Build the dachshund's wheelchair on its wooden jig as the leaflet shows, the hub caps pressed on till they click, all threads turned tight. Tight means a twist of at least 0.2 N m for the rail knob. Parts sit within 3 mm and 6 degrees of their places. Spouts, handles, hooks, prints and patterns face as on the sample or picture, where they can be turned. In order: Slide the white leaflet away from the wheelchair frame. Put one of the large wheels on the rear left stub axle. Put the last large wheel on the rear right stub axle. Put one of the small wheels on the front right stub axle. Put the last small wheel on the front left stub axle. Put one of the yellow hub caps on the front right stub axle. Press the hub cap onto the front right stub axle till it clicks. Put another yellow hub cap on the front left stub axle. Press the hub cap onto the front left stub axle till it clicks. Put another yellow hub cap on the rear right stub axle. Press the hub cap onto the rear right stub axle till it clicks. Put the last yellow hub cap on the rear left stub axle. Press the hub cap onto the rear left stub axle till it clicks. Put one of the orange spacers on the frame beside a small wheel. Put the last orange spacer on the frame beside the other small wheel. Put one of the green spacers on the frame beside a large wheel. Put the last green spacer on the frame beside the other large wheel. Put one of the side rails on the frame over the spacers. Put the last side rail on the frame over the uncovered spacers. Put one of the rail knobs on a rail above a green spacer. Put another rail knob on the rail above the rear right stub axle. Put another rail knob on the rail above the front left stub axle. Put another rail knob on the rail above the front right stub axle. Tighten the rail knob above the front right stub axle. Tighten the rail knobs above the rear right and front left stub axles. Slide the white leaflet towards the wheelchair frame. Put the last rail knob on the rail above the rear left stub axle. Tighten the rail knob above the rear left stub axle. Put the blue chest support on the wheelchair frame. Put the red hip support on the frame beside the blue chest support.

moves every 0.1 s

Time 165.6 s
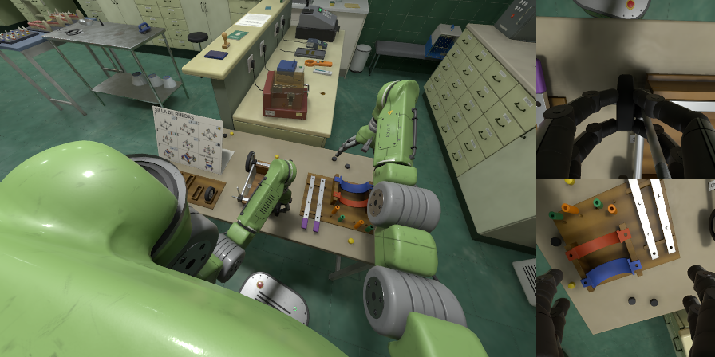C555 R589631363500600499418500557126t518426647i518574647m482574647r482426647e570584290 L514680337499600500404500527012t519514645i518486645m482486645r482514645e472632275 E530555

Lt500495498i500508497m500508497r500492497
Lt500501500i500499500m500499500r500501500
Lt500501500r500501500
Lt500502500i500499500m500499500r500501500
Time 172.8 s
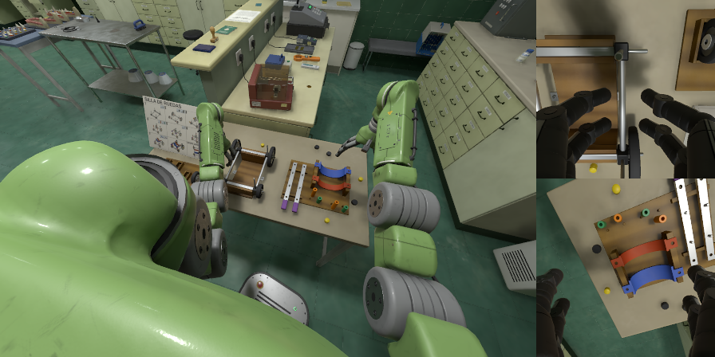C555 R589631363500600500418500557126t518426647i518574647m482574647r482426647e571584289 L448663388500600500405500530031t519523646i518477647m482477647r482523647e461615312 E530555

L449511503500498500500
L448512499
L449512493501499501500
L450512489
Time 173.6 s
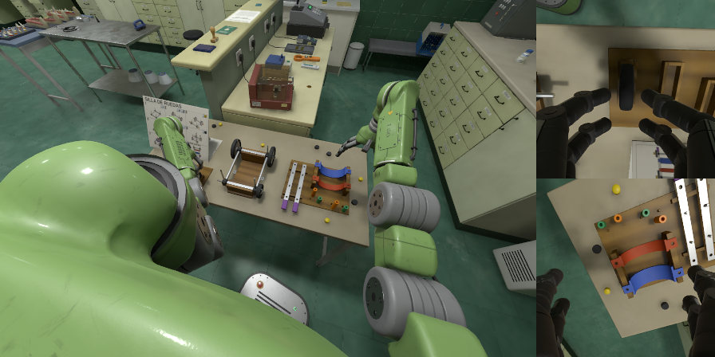C555 R589631363500600500418500557126t518426647i518574647m482574647r482426647e571584289 L411673381501600500404501527031t519523646i518477647m482477647r482523647e445616312 E530555

L495504495
hold
Le501486499
hold
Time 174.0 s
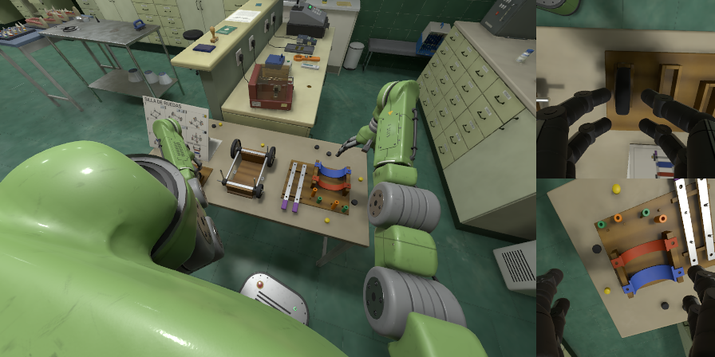C555 R589631363500600500418500557126t518426647i518574647m482574647r482426647e571584289 L410674381500600500404501527031t519523646i518477647m482477647r482523647e444616311 E530555

hold
L502508496501500501500
L504517494
Re500500502 L503516496e503502497
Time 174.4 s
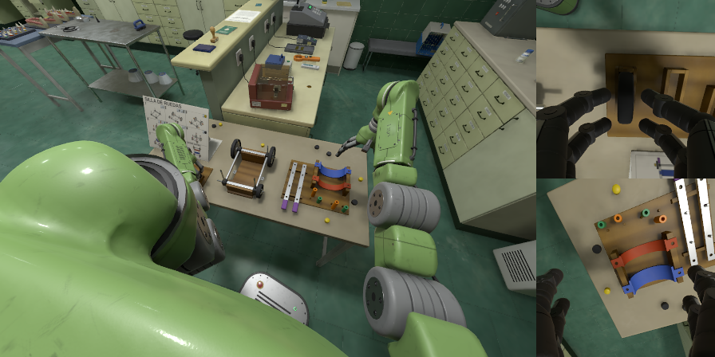C555 R589631363500600500418500557126t518426647i518574647m482574647r482426647e571585289 L411679379500600500404500527031t519523646i518477647m482477647r482523647e445618310 E530555

L501511498
L501506498
L501502498500501500500
L500498499
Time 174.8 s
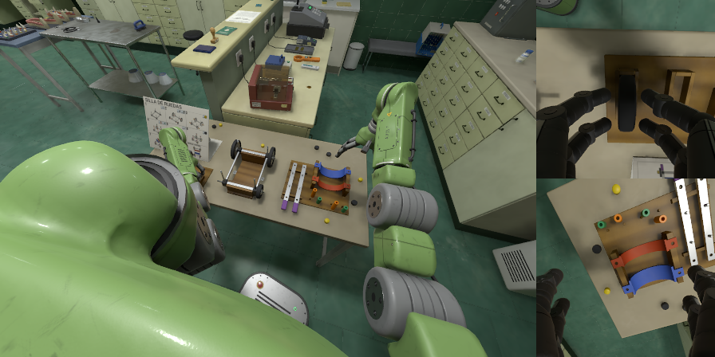C555 R589632363500600500418500557126t518426647i518574647m482574647r482426647e571586289 L411683379500600500404500528031t519523646i518477647m482477647r482523647e446618310 E530555

L500498499t500498500i500503500m500503500r500497500
Lt500492500i500509500m500508500r500492500
Lt500496500i500503500m500503500r500497500
Lt500491497i500514495m500514495r500486495
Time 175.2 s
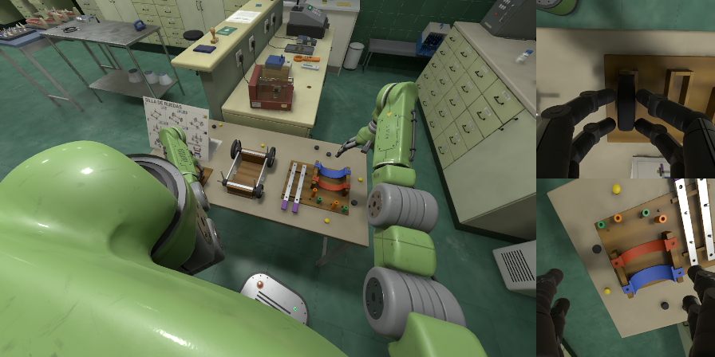C555 R589632363500600500418500557126t518426647i518574647m482574647r482426647e571586289 L411683379500600500404500528020t519518646i518482647m482482646r482518647e445618310 E530555

Lt500499500i500502500m500502500r500498500
Lt500502501i500499501
Lt500489496i500517494m500516494r500483494
Lt500475487i500535480m500534480r500465480
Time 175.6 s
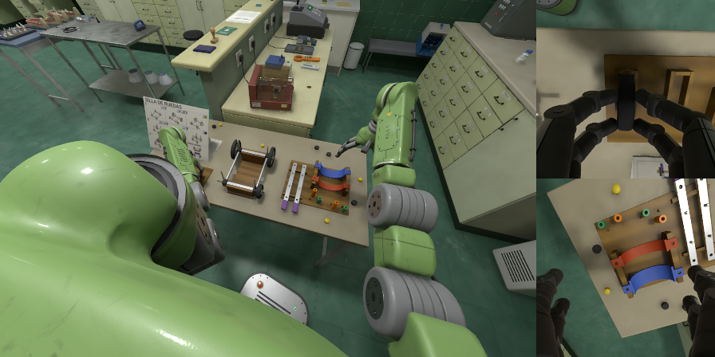C555 R589632363500600500418500557126t518426647i518574647m482574647r482426647e571586289 L411683379500600500404500528014t519516646i518486646m482485646r482515646e446618310 E530555

Lt500468481i500544469m500544469r500456469
Lm500542470
Li500542470m500542471
hold
Lr500458471
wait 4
L501499498
hold
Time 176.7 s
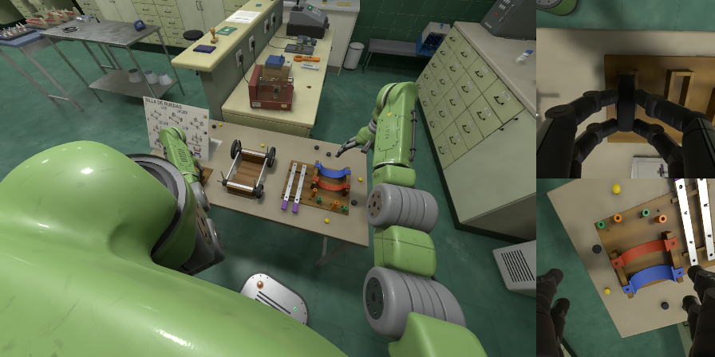C555 R589632363500600500418500557126t518426647i518574647m482574647r482426647e571586289 L411683379500600500404500528012t519514645i518486645m482486645r482514645e446618310 E530555

hold
hold
L501489499
L501481499
L505481498
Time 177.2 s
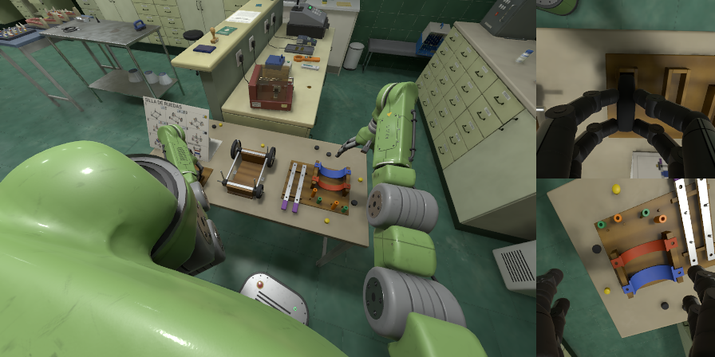C555 R589632363500600500418500557126t518426647i518574647m482574647r482426647e571586289 L411679379500600500404499528012t519514645i518486645m482486645r482514645e446617309 E530555

L511485497
L525490496
L537497494
L541506493
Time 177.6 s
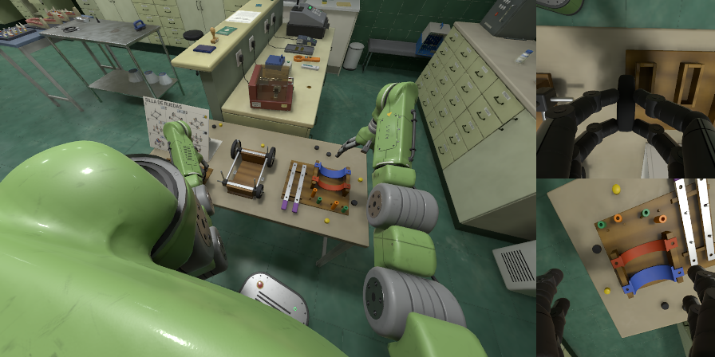C555 R589632363500600500418500557126t518426647i518574647m482574647r482426647e571586289 L421675378499600500404499528012t519514645i518486645m482486645r482514645e451618306 E530555

L539513494500499500500
L529513496
L517509497
L508504498
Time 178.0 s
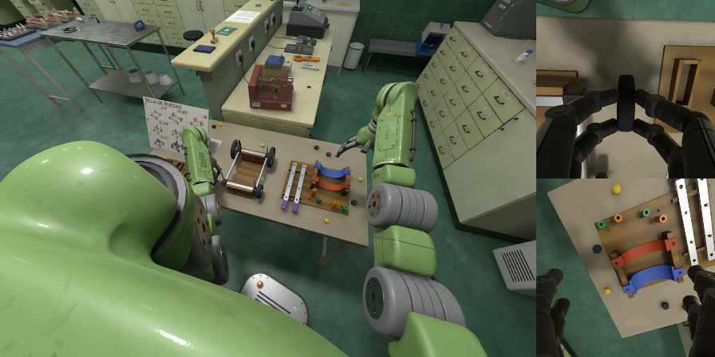C555 R589632363500600500418500557126t518426647i518574647m482574647r482426647e570586290 L433680377499600500404499527012t519514645i518486645m482486645r482514645e456622303 E530555

L502501498500500499500
L500499498
hold
L501498499
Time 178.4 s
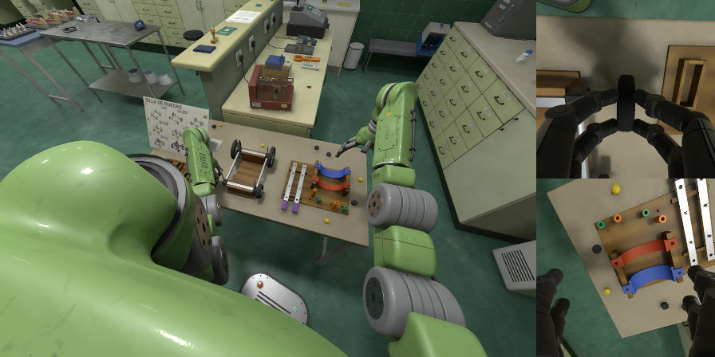C555 R589632363500600500418500557126t518426647i518574647m482574647r482426647e571586289 L434681377500600500404500527012t519514645i518486645m482486645r482514645e457623302 E530555

L502498498
L503498498
L504498497
L505499497
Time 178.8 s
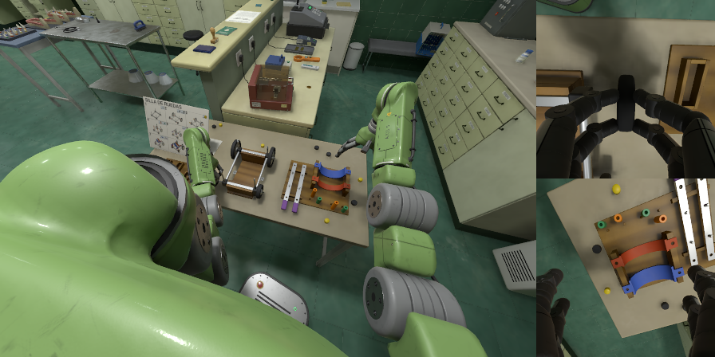C555 R589632363500600500418500557126t518426647i518574647m482574647r482426647e571586289 L435681376500600500404500527012t519514645i518486645m482486645r482514645e457623302 E530555

L505499497
L505499497
L506499497
L506498498t499471483
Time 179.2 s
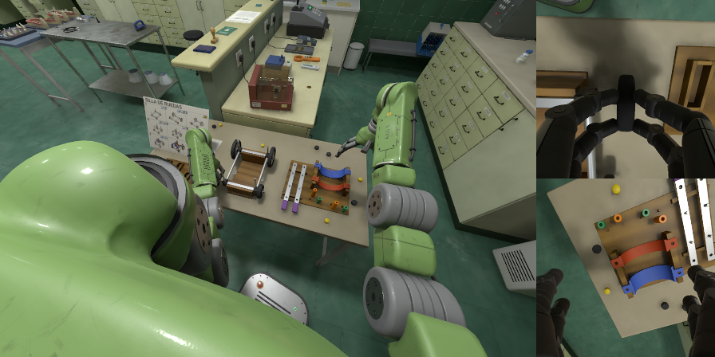C555 R589632363500600500418500557126t518426647i518574647m482574647r482426647e571586290 L438681376500600500404500527012t519514645i518486645m482486645r482514645e458623301 E530555

L506498498
L506498498
L505498497
L505498497
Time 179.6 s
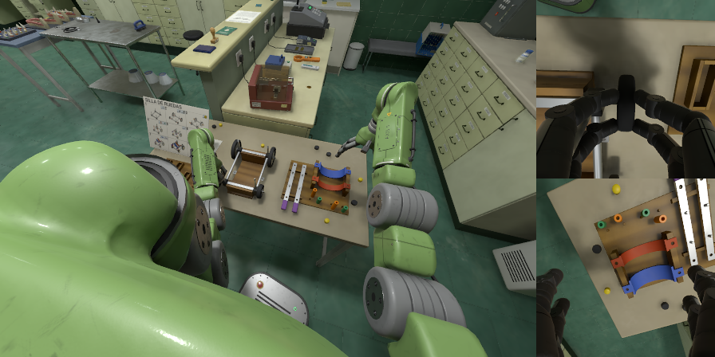C555 R589632363500600500418500557126t518426647i518574647m482574647r482426647e571586290 L440681375500600500404500527012t518514645i518486645m482486645r482514645e459624300 E530555

L506498497
L506498497
L506498498
L505498498
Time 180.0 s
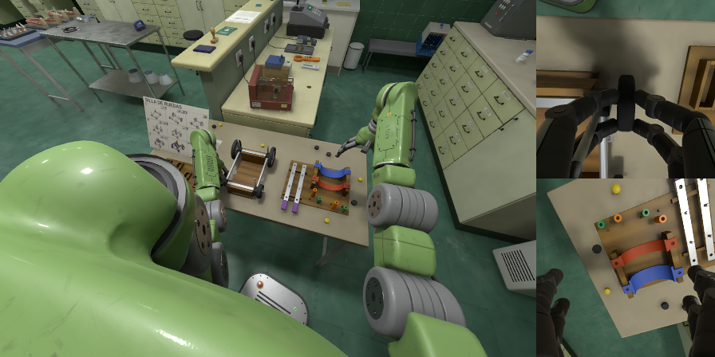C555 R589632363500600500418500557126t518426647i518574647m482574647r482426647e571586289 L442681375500600500404500527012t518514645i518486645m482486645r482514645e460624299 E530555

L505498497
L505498497
L504498498
hold
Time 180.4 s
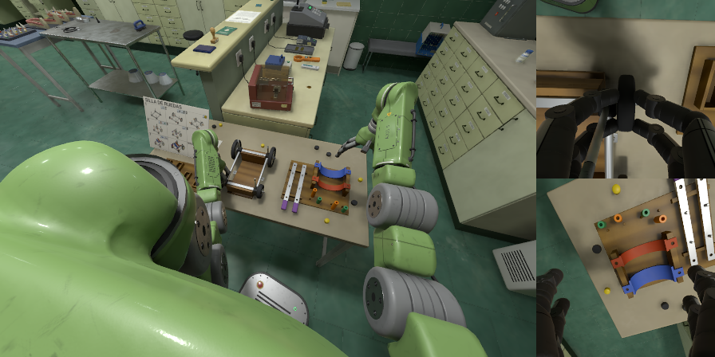C555 R589632363500600500418500557126t518426647i518574647m482574647r482426647e571586289 L444681374500600500404500527012t518514645i518486645m482486645r482514645e460624298 E530555

hold
hold
Lt500484493i500524488m500524489r500476488
Lt500501500i500501500m500501500r500499500
Li500499500m500499500r500501500
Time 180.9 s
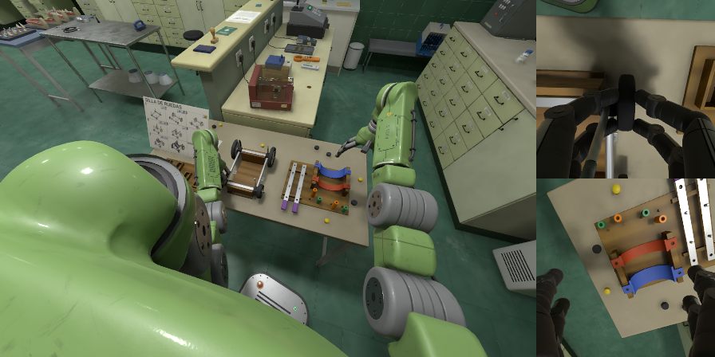C555 R589632363500600500418500557126t518426647i518574647m482574647r482426647e571586290 L444681374500600500404500527015t518516645i518485646m482485646r482516646e460624298 E530555

Lt500501500i500499500r500501500
Lt500501499i500499499m500499499r500501499
Lt500501500i500499500
Lt500501500i500499500m500499500
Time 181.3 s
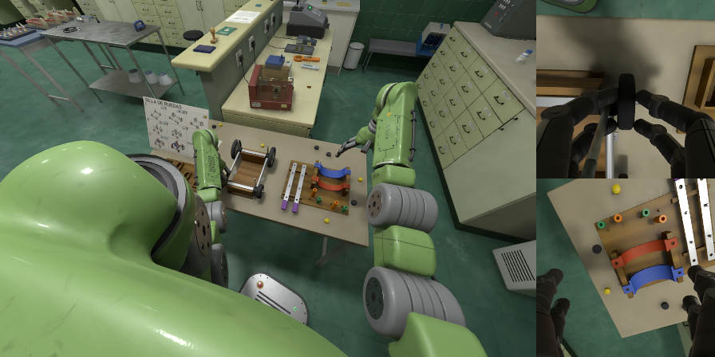C555 R589632363500600500418500557126t518426647i518574647m482574647r482426647e571586290 L444681374500600500404500527019t518518645i518483646m482483645r482517645e460624298 E530555

hold
L500497498
L500492498t500499500
L500487499
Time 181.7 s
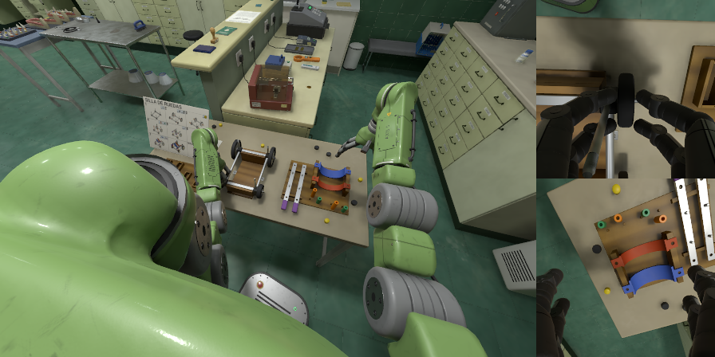C555 R589632363500600500418500557126t518426647i518574647m482574647r482426647e571586290 L444679374500600500404500527019t518518645i518483646m482483645r482517645e460624298 E530555

L501486499i500499500m500499500r500502501
L501490498t500502501i500497501m500498501r500503501
Lt500503501i500496501m500497501r500503501
L500498499t500503501m500497501r500503501
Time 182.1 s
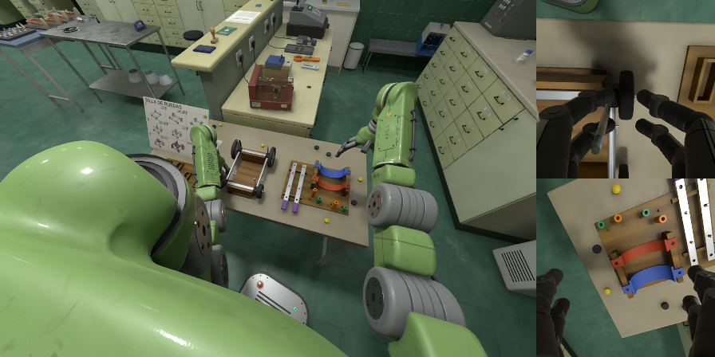C555 R589632363500600500418500557126t518426647i518574647m482574647r482426647e571586290 L444675374500600500404500527023t518519646i518480647m482481646r482520646e460622299 E530555

hold
Lt500502500
L503497500t500504500i500496500m500496500r500504500
L508493502
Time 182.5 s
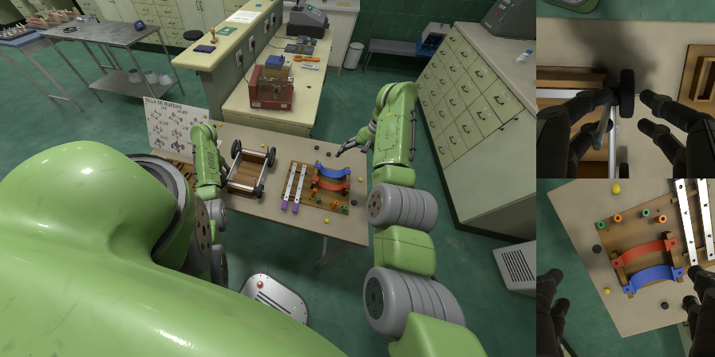C555 R589632363500600500418500557126t518426647i518574647m482574647r482426647e571586290 L445675375500600500404500527029t518523646i518478647m482478647r482523647e460622299 E530555

L515492506501500499500
L521495510502501499500r500501500
L526498514504502498500
L530500517506503497500
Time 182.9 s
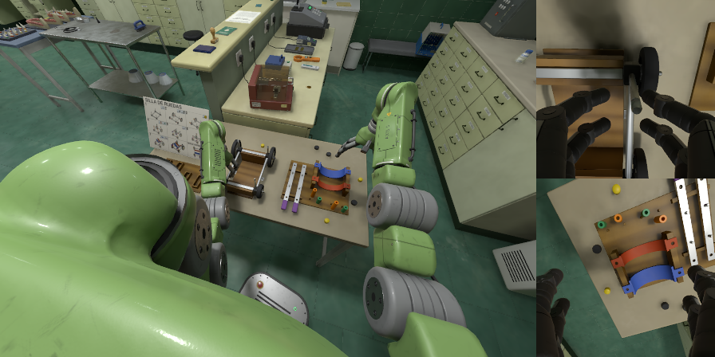C555 R589632363500600500418500557126t518426647i518574647m482574647r482426647e571586290 L454673381502600504404501529033t518524646i518476647m482476647r482525647e462622301 E530555

L536499520509504496500
L543498522511505495500
L547495522511505494500
L550493519511506494500
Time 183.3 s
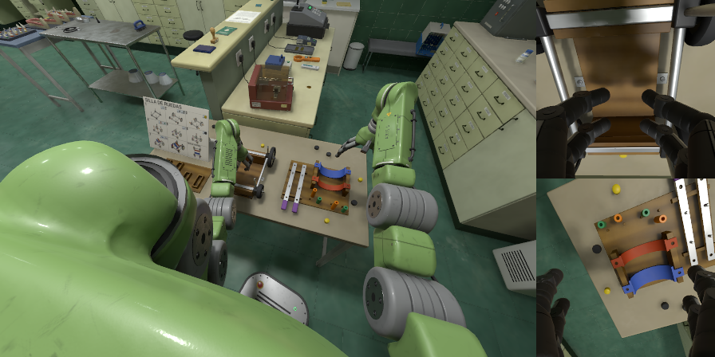C555 R589632363500600500418500557126t518426647i518574647m482574647r482426647e571586289 L474672391510598518407503536033t518524646i518475647m482476647r482525647e466624303 E530555

L551491514512506495500
L552490508511506495500
L553490500510506495500
L553490491510506495500
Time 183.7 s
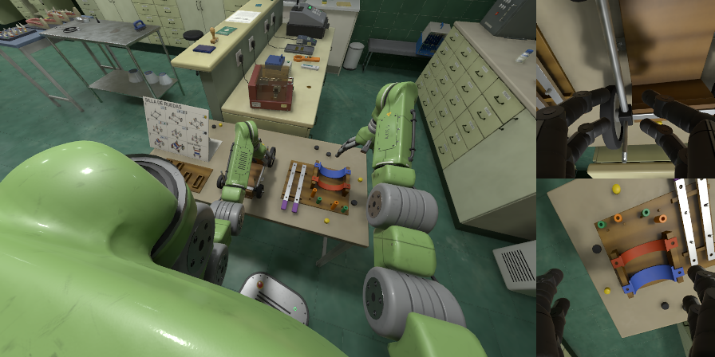C555 R589632363500600500418500557126t518426647i518574647m482574647r482426647e570586289 L497668394518593532411502545033t518524646i518475647m482476647r482525647e472627301 E530555

L551491483509506496500
L548493476508506496500
L546496471508506496500
L544499467507506496500
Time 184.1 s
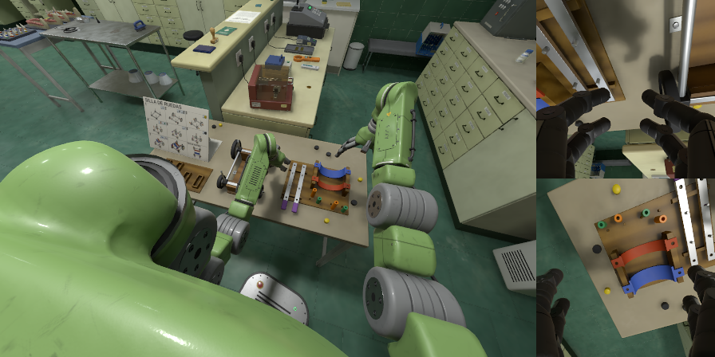C555 R589632363500600500418500557126t518426647i518574647m482574647r482426647e570586290 L518666384526587541415501553033t518524646i518475647m482476647r482525647e475631290 E530555

L542501464506506497500
L540503462506506497500
L538505461505506496500
L537506460504506497500
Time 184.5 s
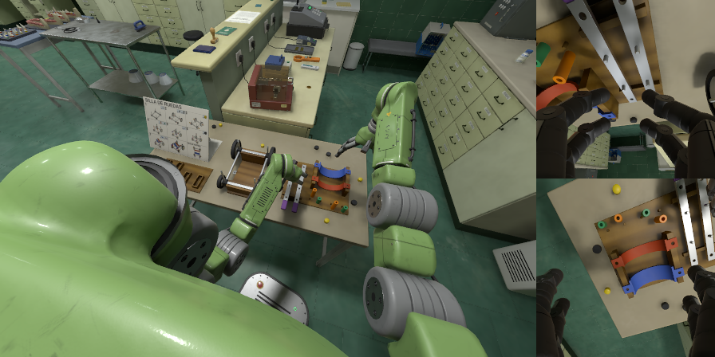C555 R589632363500600500418500557126t518426647i518574647m482574647r482426647e570586290 L536668368533583545420500560033t518524646i518475647m482476647r482525647e474635279 E530555

L536508459504505497500
L534510459503505497500
L533512458503506497500
L533513458503506497500
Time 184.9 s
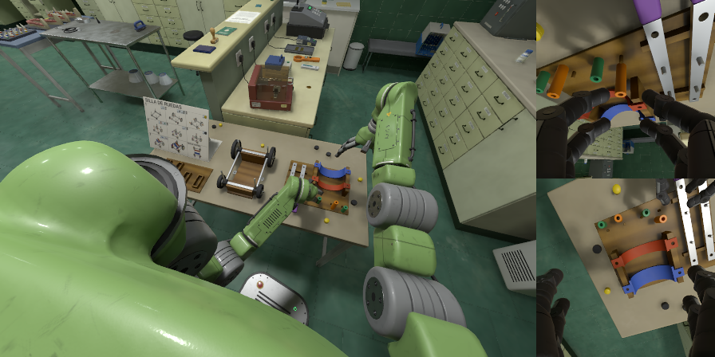C555 R589632363500600500418500557126t518426647i518574647m482574647r482426647e570586290 L551673351540579547425499566033t518524646i518475647m482476647r482525647e471638271 E530555

L532516458501505498500
L532517459501505498500
L530519461501505498500
L527522465500503498500
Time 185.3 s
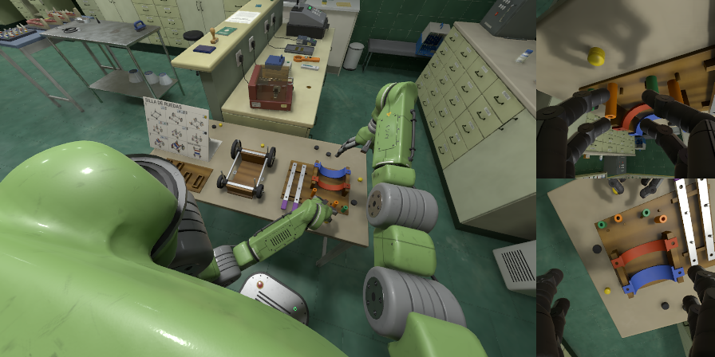C555 R589632363500600500418500557126t518426647i518574647m482574647r482426647e570586290 L565681333544577546429499570033t518524646i518475647m482476647r482525647e469640269 E530555

L522521474499502499500
L514517486
L507511495
L502505498
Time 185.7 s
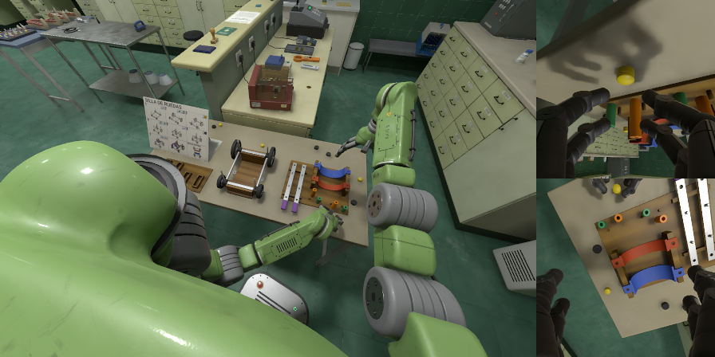C555 R589632363500600500418500557126t518426647i518574647m482574647r482426647e570586290 L571687328545577545430500571033t518524646i518475647m482476647r482525647e471641269 E530555

L500500499
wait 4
L499500500
hold
hold
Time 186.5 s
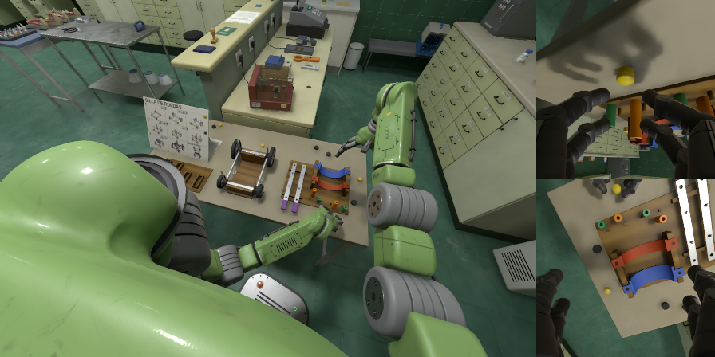C555 R589632363500600500418500557126t518426647i518574647m482574647r482426647e570586290 L571687328545577545430500571033t518524646i518475647m482476647r482525647e471641269 E530555

hold
L502509501501500499500
L505518502
L504517503
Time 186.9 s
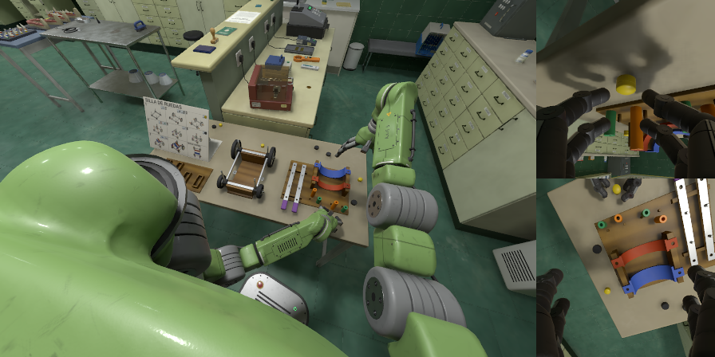C555 R589632363500600500418500557126t518426647i518574647m482574647r482426647e570586290 L572693329546576545430500571033t518524646i518475647m482476647r482525647e472641270 E530555

L503512502
L501506500
hold
hold
Lt500498500i500503500m500503500r500497500
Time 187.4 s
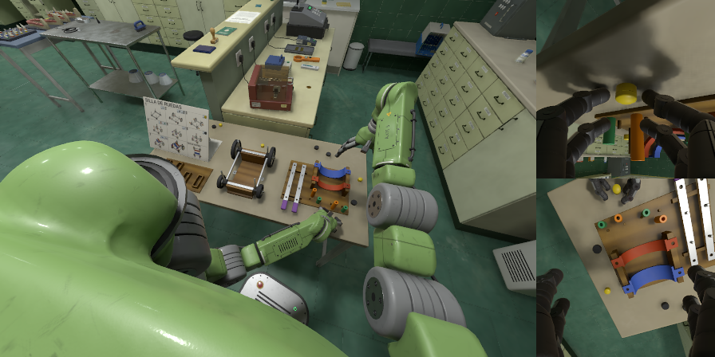C555 R589632363500600500418500557126t518426647i518574647m482574647r482426647e570586290 L573695330546576545430500571033t518524646i518476647m482476647r482524647e473642270 E530555

Lt500493500i500508500m500508500r500492500
L500500500t500496501i500503500m500503500r500497500
Lt500495498i500509497m500509497r500491497
Lt500487495i500520492m500519492r500481492
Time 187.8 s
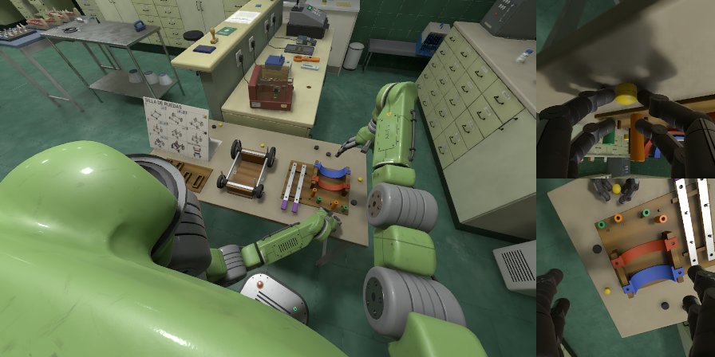C555 R589632363500600500418500557126t518426647i518574647m482574647r482426647e570586290 L573695330546576545430500571020t518518646i518482646m482484645r482516645e473642270 E530555

Lt500483493i500526489m500525489r500475489
Lt500490497i500515495m500511497r500489497
Lm500503500r500497500
Lt500489496m500504499r500496499
Lr500495498
Lt500487495i500517494m500507497r500493497
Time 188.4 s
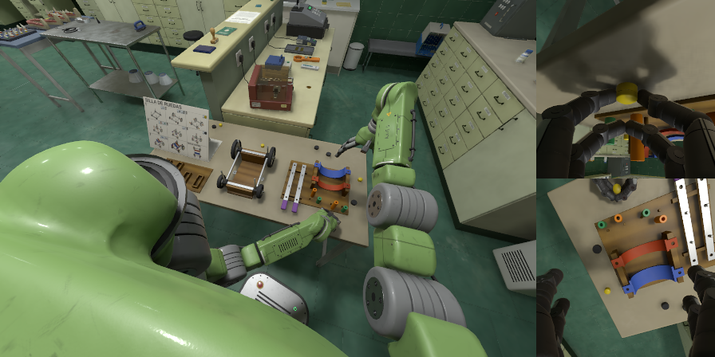C555 R589632363500600500418500557126t518426647i518574647m482574647r482426647e570586290 L573695330546576545430500571017t518517646i518484645m482494642r482506642e473642270 E530555

Lr500492497
Lt500486495i500518493m500508497
L499499499i500519492m500509496r500491496
L497494498i500520492
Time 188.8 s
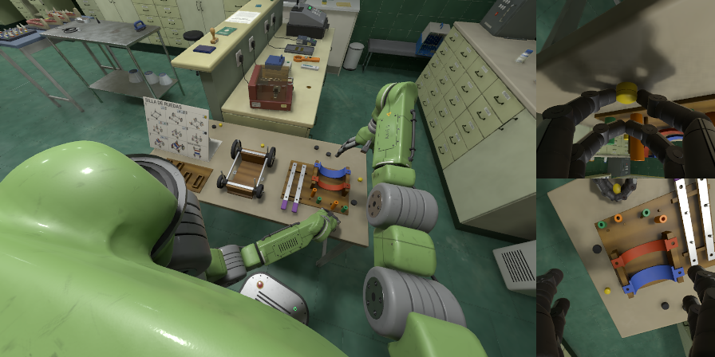C555 R589632363500600500418500557126t518426647i518574647m482574647r482426647e570586290 L572695330546577545430500571017t518517646i518484646m482494642r482506643e473642270 E530555

L492489497500501501500t501486494m500510495r500490495
L480486495499503505500t501485494i500521491
L470486493497505510500
L467485493497507513500t500484493i500523490m500512494r500488494
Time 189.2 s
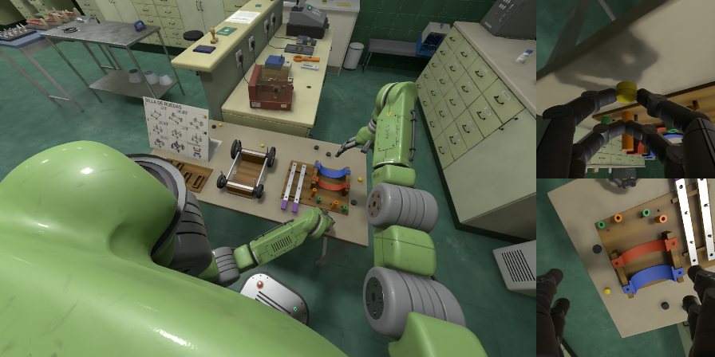C555 R589632363500600500418500557126t518426647i518574647m482574647r482426647e570586290 L563689327541582540434496575017t519517646i518484646m482494642r482506642e468641268 E530555

L468484494497508515500t500482492i500526488m500515492r500486492
L471484495496509517500t500480491i500528486m500516491r500484491
L473484497496509517500
L474484499497510517500i500527487
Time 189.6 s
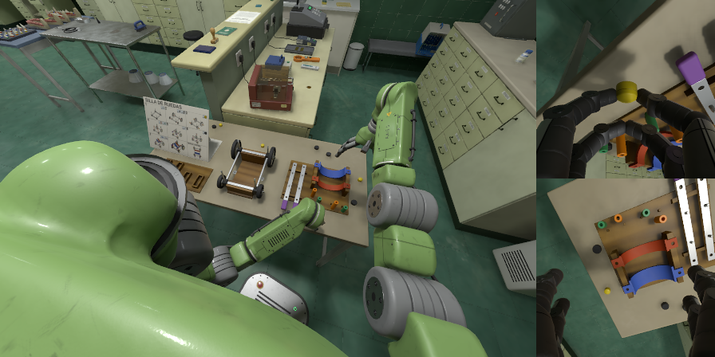C555 R589632363500600500418500557126t518426647i518574647m482574647r482426647e570586290 L549683326525592531448486584016t519517646i518485646m482495642r482505642e468637268 E530555

L474485501497510517500
L475486503497510516500
L475487505497510516500
L476488508498511517500
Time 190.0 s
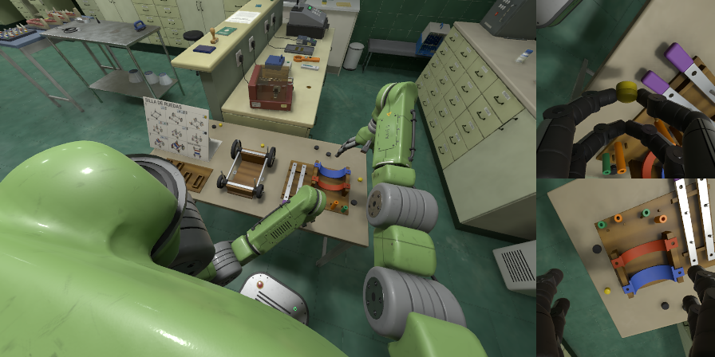C555 R589632363500600500418500557126t518426647i518574647m482574647r482426647e570586290 L538677327507597524466479592016t519517646i518485646m482495642r482505642e470633270 E530555

L477491511498511517500
L479495513497510517500
L480498514497509517500
L481500516498509517500
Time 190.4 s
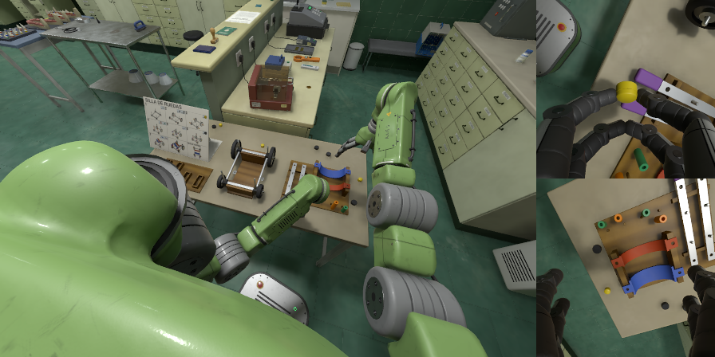C555 R589632363500600500418500557126t518426647i518574647m482574647r482426647e570586290 L528675333486597520486478596016t519517646i518485646m482495642r482505642e475628274 E530555

L482502517498509516500
L483505516497509516500
L484507516497509517500
L485509516497509517500
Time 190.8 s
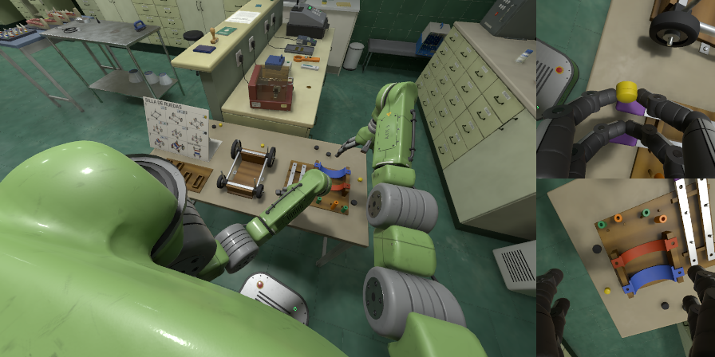C555 R589632363500600500418500557126t518426647i518574647m482574647r482426647e570586290 L520678341465592519505482598016t519517646i518485646m482495642r482505642e481624279 E530555

L486510516498508517500
L487511515498507517500
L488512514497507517500t499480491i501527487
L488512514497506517500i501527487
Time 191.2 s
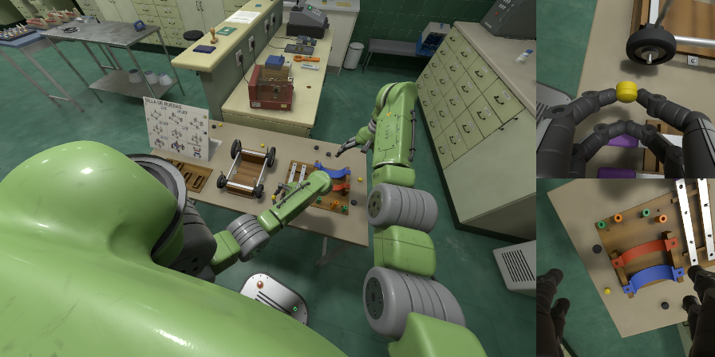C555 R589632363500600500418500557126t518426647i518574647m482574647r482426647e570586290 L514683348444581519519490598016t518516646i518485646m482495642r482505642e489622285 E530555

L487513515497505517500i501527487
L487515515498504517500i501527487
L487516515498504515500i501527487
L488513513499503510500i501527487
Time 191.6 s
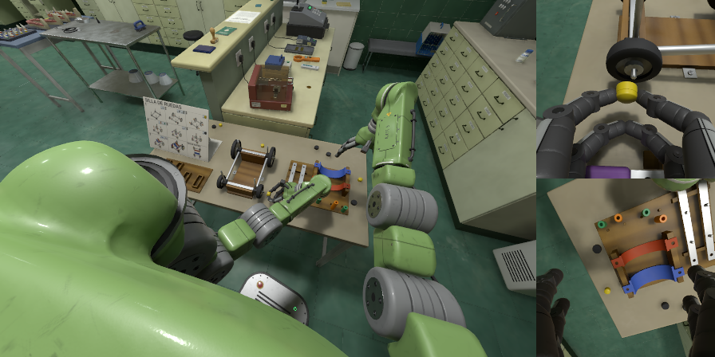C555 R589632363500600500418500557126t518426647i518574647m482574647r482426647e570586290 L507689355427566520526500596016t518516646i518485646m482495642r482505642e497622294 E530555

L490509509500501504500i501527487
L493505504500501501500i501527487
Li501527487
Li501527487
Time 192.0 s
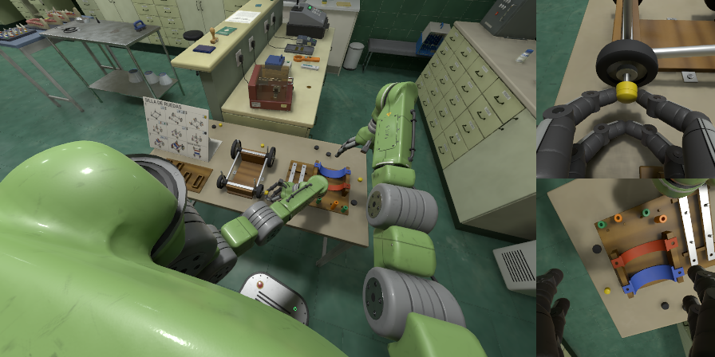C555 R589632363500600500418500557126t518426647i518574647m482574647r482426647e570586290 L505691357426564520527501596016t518516646i518485646m482495642r482505642e498623296 E530555

hold
hold
L500499500501499500500
L499499500502499501500
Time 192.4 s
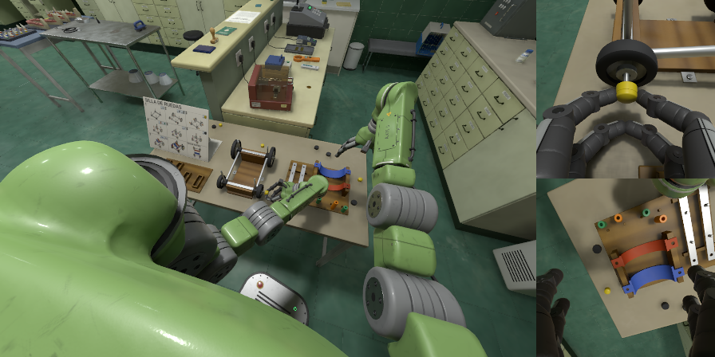C555 R589632363500600500418500557126t518426647i518574647m482574647r482426647e570586290 L505691357426564520526500596016t518516646i518485646m482495642r482505642e498623296 E530555

L497499500501499501500
L495499499
L494499500
L494500500
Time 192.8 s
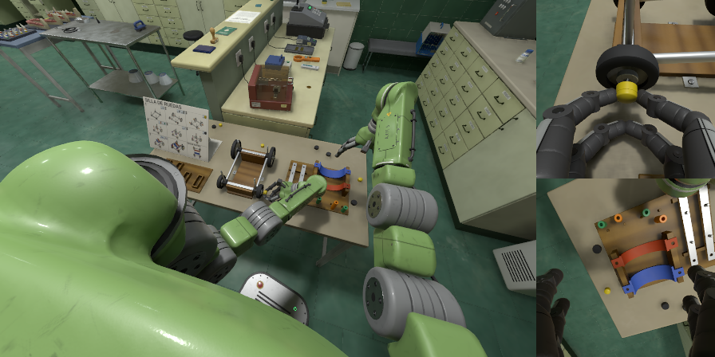C555 R589632363500600500418500557126t518426647i518574647m482574647r482426647e570586290 L503691358425563520526500597016t518516646i518485646m482495642r482505642e498623296 E530555

L495499501
L495499501
hold
hold
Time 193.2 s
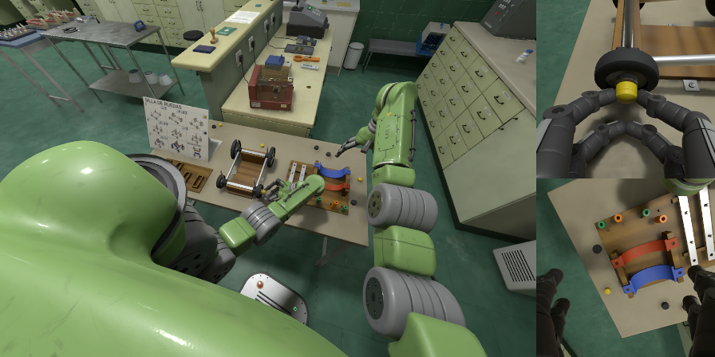C555 R589632363500600500418500557126t518426647i518574647m482574647r482426647e570586290 L502691358425563520526500597016t518516646i518484646m482495642r482505642e496623296 E530555

hold
hold
L499499499
Lt501486494i500520491m500511494r500489494
